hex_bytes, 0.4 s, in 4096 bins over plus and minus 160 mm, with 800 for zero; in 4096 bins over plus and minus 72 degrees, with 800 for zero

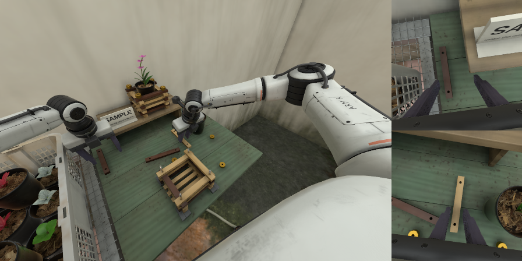R -60 468 451, -22 94 26, 77 0 64, 32. L -373 448 333, -13 98 16, 77 0 64, 89. Base. Camera 1304, 0 68 73, 100 0 0

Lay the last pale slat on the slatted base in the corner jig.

7C77FE8BF7F68087FFFFF8008008008008008004E8800800800
